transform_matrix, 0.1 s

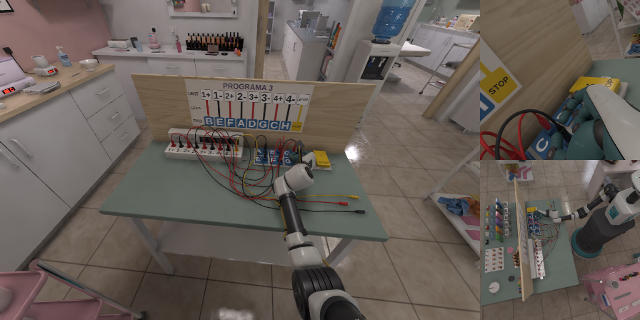R 728 -320 56, 89 17 -43, 19 -98 -1, 6, tips 19 32 107, 19 62 108, 7 45 62, -10 43 56, -22 41 51. Base. Head -6 35. Camera 142 -12 567, 74 -8 -67, -10 -99 1
matrix: 0.423 0.187 0.886 0.728 0.075 -0.982 0.172 -0.320 0.903 -0.006 -0.430 0.056; gripper: 0.006; thumb: 0.019 0.032 0.107; index: 0.019 0.062 0.108; middle: 0.007 0.045 0.062; ring: -0.010 0.043 0.056; little: -0.022 0.041 0.051
base: 0.000 0.000 0.000
head: -0.101 0.603

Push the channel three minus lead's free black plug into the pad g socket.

matrix: 0.472 0.187 0.861 0.727 0.085 -0.982 0.166 -0.320 0.877 -0.005 -0.480 0.062; thumb: 0.018 0.032 0.106; index: 0.019 0.063 0.108; middle: 0.007 0.043 0.069; ring: -0.010 0.043 0.060; little: -0.021 0.038 0.054
